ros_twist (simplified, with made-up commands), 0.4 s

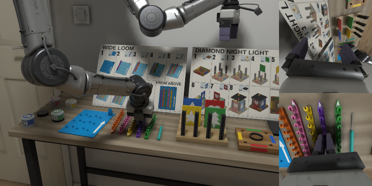R 269 30 830, -5 38 -92, 99 12 0, 10. L 555 277 1130, 4 -8 -100, -27 -96 6, 94. Base. Camera 552 -832 1300, -30 88 -36, 95 32 -1

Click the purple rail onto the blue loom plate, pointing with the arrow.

right_twist: {linear: {x: -0.039, y: -0.004, z: 0.107}, angular: {x: 0.00, y: 0.00, z: -0.02}}
right_gripper: {position: 0.000}
left_twist: {linear: {x: 0.000, y: 0.000, z: 0.000}, angular: {x: 0.00, y: 0.00, z: 0.00}}
left_gripper: {position: 0.094}
cmd_vel: {linear: {x: 0.000, y: 0.000}, angular: {z: 0.000}}
